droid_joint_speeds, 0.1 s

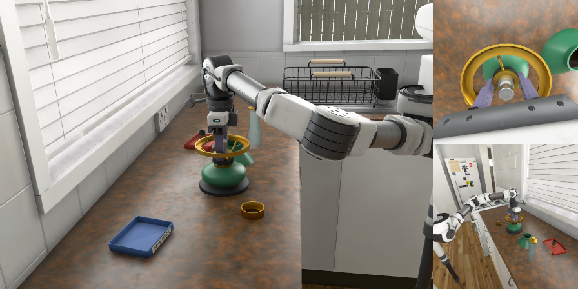R joints -50 102 77 98 75 101 130, 741 -4 100, 0 -1 -100, -1 -100 1, 51. Torso joints 581. Base. Camera 573 1006 513, 16 -92 -36, -99 -16 -4

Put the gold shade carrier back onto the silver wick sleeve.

[0.03, 0.01, 0.03, -0.01, 0.01, 0.02, -0.01, 0.43, -0.001, 0.000, 0.000, 0.00]
